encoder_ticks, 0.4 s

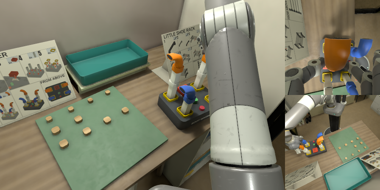R joints -14 55 -32 44 -16 103 101, 781 -29 283, -1 -18 -98, -78 -62 12, 31, tips 0 -27 175, 30 105 172, 0 27 178, -30 95 176. Torso joints 843. Camera -29 191 706, 73 6 -69, 16 -98 8
1893,2672,1679,2546,1862,3224,3198,31,0,-27,175,30,105,172,0,27,178,-30,95,176,843

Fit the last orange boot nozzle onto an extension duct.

1892,2672,1679,2552,1865,3218,3200,17,0,-26,175,30,106,172,0,26,178,-30,95,177,843
